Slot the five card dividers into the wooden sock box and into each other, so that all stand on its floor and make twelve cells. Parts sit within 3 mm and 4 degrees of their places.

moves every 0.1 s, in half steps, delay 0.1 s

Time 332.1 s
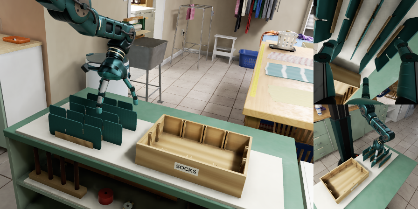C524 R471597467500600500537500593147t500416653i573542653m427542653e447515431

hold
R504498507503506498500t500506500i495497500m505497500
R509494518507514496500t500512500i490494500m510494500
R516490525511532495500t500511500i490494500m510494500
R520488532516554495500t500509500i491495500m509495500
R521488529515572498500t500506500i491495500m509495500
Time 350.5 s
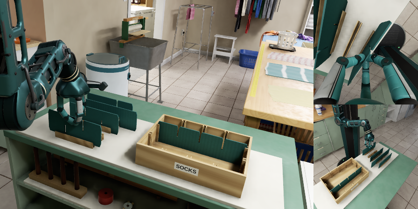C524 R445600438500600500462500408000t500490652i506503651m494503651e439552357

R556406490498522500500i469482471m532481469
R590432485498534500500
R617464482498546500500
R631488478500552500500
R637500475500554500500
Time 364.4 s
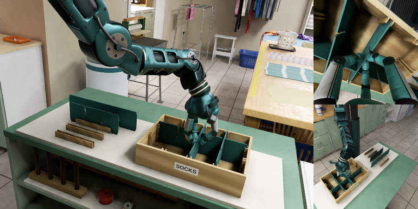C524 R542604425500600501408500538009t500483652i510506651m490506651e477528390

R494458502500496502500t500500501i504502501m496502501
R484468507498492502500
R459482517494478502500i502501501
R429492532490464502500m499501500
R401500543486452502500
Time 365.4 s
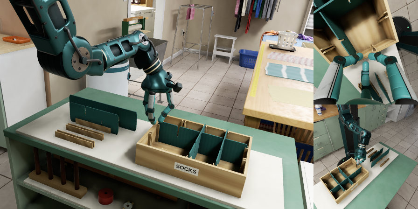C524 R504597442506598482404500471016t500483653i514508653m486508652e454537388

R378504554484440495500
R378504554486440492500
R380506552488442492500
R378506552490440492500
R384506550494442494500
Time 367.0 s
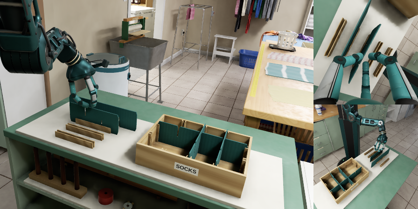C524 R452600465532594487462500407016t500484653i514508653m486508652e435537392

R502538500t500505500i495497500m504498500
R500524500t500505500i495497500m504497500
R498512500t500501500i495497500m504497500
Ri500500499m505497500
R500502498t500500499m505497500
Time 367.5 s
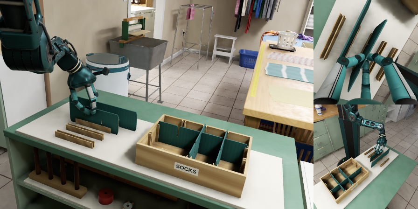C524 R452606466531594487462500408005t500488653i509505653m491505653e435537393

Rt500508496i491495495m507496495
Rt500519489i477487485m520488484
Rt500529482i467481473m531482471
R500486500t500531479i467481469m533481468
R500464500
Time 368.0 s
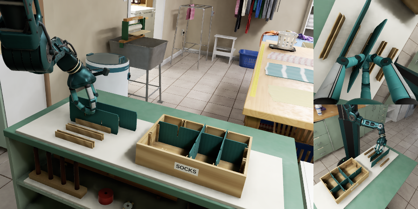C524 R452607465531594487462500408000t500490652i505503651m494503651e435537393

R504428502500506500500i467481469
R508390506500518500500
R520378511500538500500
R533394519498560500500
R545426525498578500500
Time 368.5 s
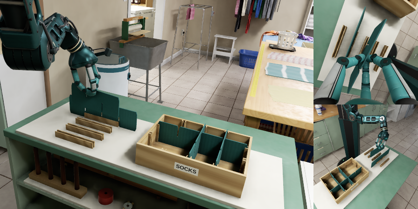C524 R455584466528594482445500416000t500490652i505503651m495503651e436534399

R553456526498588500500
R559474522498592500500
R563480516500594498500
R566482502500592498500
R568484484500592500500
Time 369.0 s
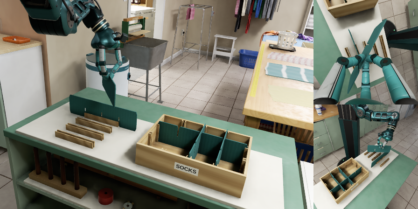C524 R469574471506594467402500482000t500490652i505503651m495503651e445514423

R567490472502592500500
R571496466506590500500
R577502471514588500500
R587510483524584497500
R592514495528582497500
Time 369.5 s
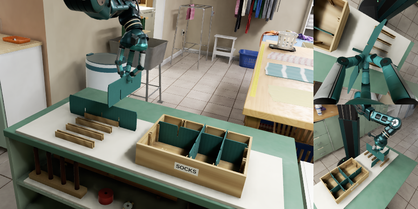C524 R487573465481596480420497560000t500490652i505503651m495503651e465506425

R590516497530584499500
R584512497528584499500
R578512495526586501500
R574508494522588505500
R572504490520588507500
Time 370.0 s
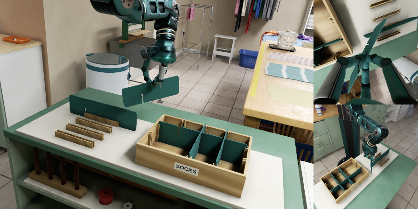C524 R508576465481597517476479595000t500490652i505503651m495503651e478506418

R570500486516588509500
R565500480514590514500
R561498476513590518500
R557498470509588520500
R553496466509586520500
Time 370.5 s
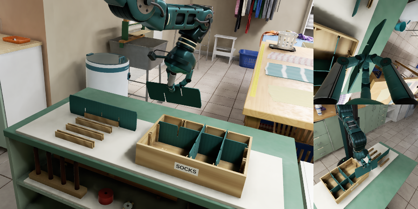C524 R527577461497591542560468573000t500490652i505503651m495503651e492508405

R547498460509586520500
R534500453509584520500
R520500447509582522500
R500506438507578524500
R480510431503572524500
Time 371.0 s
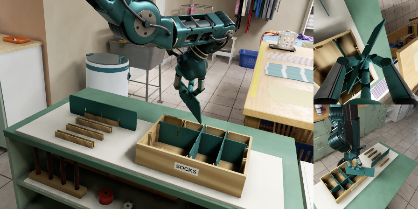C524 R537576449514589544598481507000t500490652i505503651m495503651e489522389

R466518429497560524500
R458524431493548524500
R462526445491534518500
R473522465492520512500
R485516482496508506500
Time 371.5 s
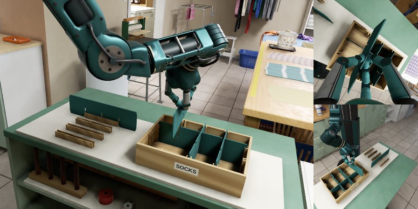C524 R528581433514593533593498464000t500490652i505503651m495503651e477533377

R494508494498502502500
R498502498
hold
hold
R500512500502502502500
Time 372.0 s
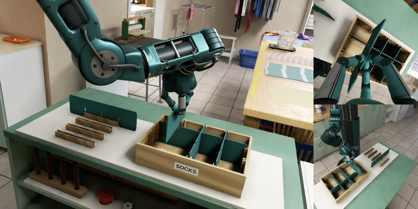C524 R527583431513594531592499462000t500490652i505503651m495503651e476533377

R500526500504504502500
R500532500504502502500
R500532500
R502536500
R500544498
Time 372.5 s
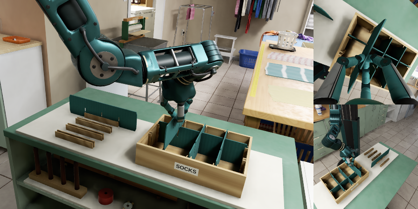C524 R527591431512594533592502461000t500490652i505503651m495503651e476534376

R500550500
R500554500
R500546500
R500536500
R500524500
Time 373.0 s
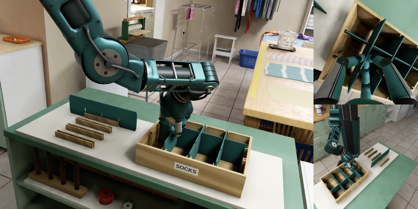C524 R527603431513594533592502461000t500490652i505503651m495503651e478532377

R500514500
R500506498
hold
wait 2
R500500500t500516491i482489487m518490487
R500498500t500500501i499500500m501500500
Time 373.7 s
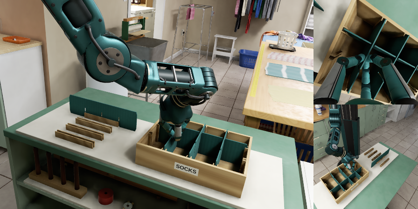C524 R527605431513593533592501461000t500490652i505503651m495503651e479532378

Rt500499500i501500500m499500500
Rt500499499i501501499m499501499
Rt500499499i501501499m499501499
Rt500499499i502501499m499501499
Rt500496499i505503500m495503500
